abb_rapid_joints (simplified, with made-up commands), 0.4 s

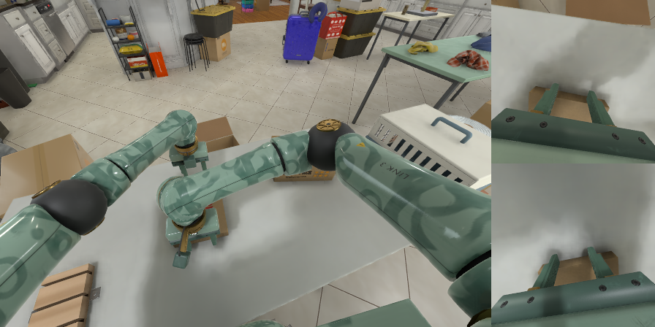R joints 85 2 -104 96 105 -92 123, 361 58 832, -4 0 -100, -3 100 0, 55. L joints 75 1 -68 43 90 -103 -108, 611 65 832, 3 0 -100, 2 -100 0, 55. Torso joints 308. Base. Head -12 47. Camera 156 -17 1342, 66 -14 -74, -21 -98 0
T_ROB_R: MoveAbsJ [85.4,1.6,-103.9,95.6,105.2,-92.4,122.7], v10, fine, tool0;
T_ROB_R: g_MoveTo 54.6;
T_ROB_L: MoveAbsJ [74.9,1.4,-67.8,43.4,89.7,-103.1,-108.2], v10, fine, tool0;
T_ROB_L: g_MoveTo 54.5;
Set_torso [307.6];
Set_base [0.0,0.0,0.0];
Set_head [-12.3,47.3];

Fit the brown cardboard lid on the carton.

T_ROB_R: MoveAbsJ [83.8,1.5,-104.4,93.9,103.3,-91.4,121.3], v40, fine, tool0;
T_ROB_L: MoveAbsJ [73.6,1.4,-68.0,43.0,88.4,-101.2,-109.2], v40, fine, tool0;
Set_base [0.0,-0.1,0.0];
Set_head [-12.2,47.3];
